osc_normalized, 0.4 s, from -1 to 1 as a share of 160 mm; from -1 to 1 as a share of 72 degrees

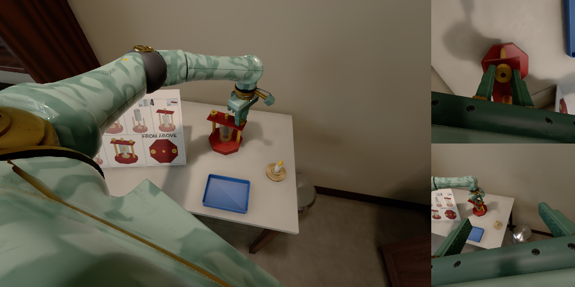R 374 -202 1448, 62 60 -50, 74 -67 11, 110. L 551 267 964, 0 0 -100, -99 14 0, 26. Base. Head 37 53. Camera 91 44 1488, 48 36 -80, 60 -80 0

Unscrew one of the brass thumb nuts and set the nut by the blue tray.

[0.000, 0.000, 0.000, 0.000, 0.000, 0.000, -1.00, 0.001, -0.003, 0.001, 0.000, 0.000, 0.091, 0.26, 0.000, 0.000, 0.000, 0.000, 0.000]
